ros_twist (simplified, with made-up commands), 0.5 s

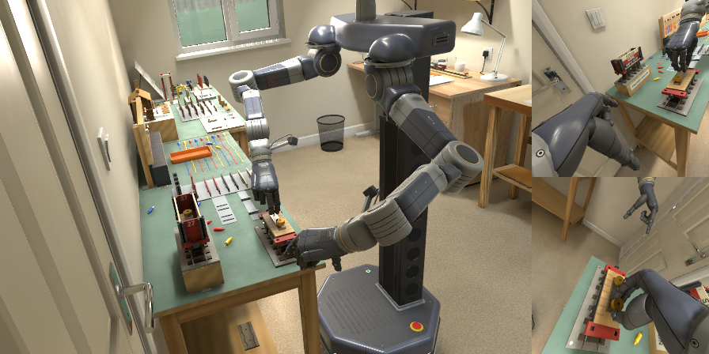R 426 150 108, 0 0 -100, 20 98 0, 17, tips 14 30 124, 23 62 126, 6 61 125, -10 43 56, -22 41 51. L 435 471 142, 4 -39 -92, -84 49 -25, 72, tips 15 12 123, 15 -106 123, 6 -43 75, -10 -40 66, -21 -39 60. Base. Camera 692 1175 719, -22 -87 -43, -95 29 -11

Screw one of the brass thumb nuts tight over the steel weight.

right_twist: {linear: {x: 0.000, y: -0.001, z: 0.002}, angular: {x: 0.00, y: 0.00, z: 0.00}}
right_gripper: {position: 0.002}
right_thumb: {thumb_x: 0.000, thumb_y: 0.000, thumb_z: 0.000}
right_index: {index_x: 0.000, index_y: 0.000, index_z: 0.000}
right_middle: {middle_x: 0.000, middle_y: 0.000, middle_z: 0.000}
right_ring: {ring_x: 0.000, ring_y: 0.000, ring_z: 0.000}
right_little: {little_x: 0.000, little_y: 0.000, little_z: 0.000}
left_twist: {linear: {x: 0.000, y: 0.000, z: 0.000}, angular: {x: 0.00, y: 0.00, z: 0.00}}
left_gripper: {position: 0.072}
left_thumb: {thumb_x: 0.000, thumb_y: 0.000, thumb_z: 0.000}
left_index: {index_x: 0.000, index_y: 0.000, index_z: 0.000}
left_middle: {middle_x: 0.000, middle_y: 0.000, middle_z: 0.000}
left_ring: {ring_x: 0.000, ring_y: 0.000, ring_z: 0.000}
left_little: {little_x: 0.000, little_y: 0.000, little_z: 0.000}
cmd_vel: {linear: {x: 0.000, y: 0.000}, angular: {z: 0.000}}
